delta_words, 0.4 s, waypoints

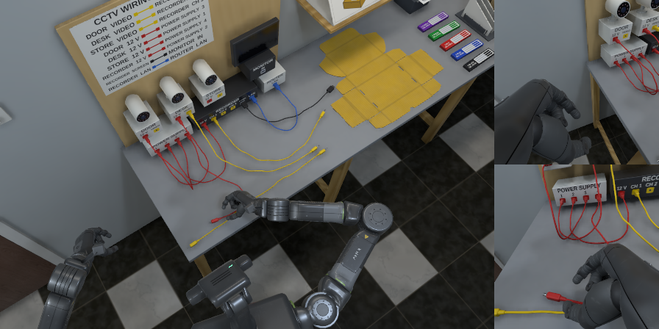R -113 1395 519, -66 71 -26, -37 1 93, 15, tips 14 26 124, 15 69 125, 7 43 74, -10 40 66, -21 39 59. L -437 1191 353, 40 88 26, 54 0 -84, 17, tips 15 -25 124, 15 -70 125, 6 -43 74, -10 -40 66, -21 -39 59. Base. Camera 2246, -3 89 45, 100 3 0

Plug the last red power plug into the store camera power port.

R left 36 down 28 near 9 tipaway 2 ccw 1 tipright 4 close 1t500502500i500498500m500500500r500500500l500500500 L right 0 tipaway 0 close 1t500500500i500500500m500500500r500500500l500500500 B500500500
